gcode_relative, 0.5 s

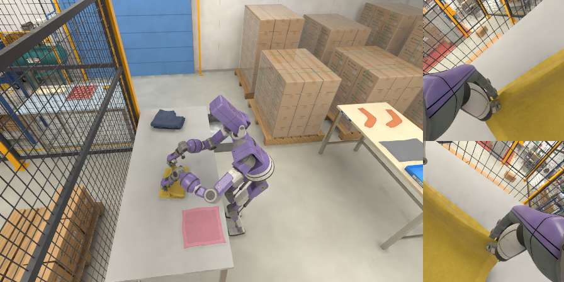R 561 -111 883, -2 0 -100, 100 -4 -2, 1, tips 18 44 122, 21 60 126, 4 60 125, -12 54 121. L 595 104 883, -2 0 -100, -99 14 2, 0, tips 18 -44 121, 22 -60 126, 4 -59 125, -13 -54 122. Base. Camera 387 1116 2262, -8 -73 -68, -99 11 1

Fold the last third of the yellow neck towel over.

T1 G91 G1 X24.0 Y-1.4 Z-26.0 A0.1 B8.1 C0.1 S0.0
T1 M100 (thumb) -0.1 1.3 0.1
T1 M100 (index) -0.6 -1.0 0.3
T1 M100 (ring) 0.0 -1.2 0.1
T2 G91 G1 X23.5 Y-1.5 Z-25.2 A1.0 B8.0 C0.0 S0.0
T2 M100 (index) 0.4 0.9 -0.6
T2 M100 (ring) 0.0 1.1 0.1
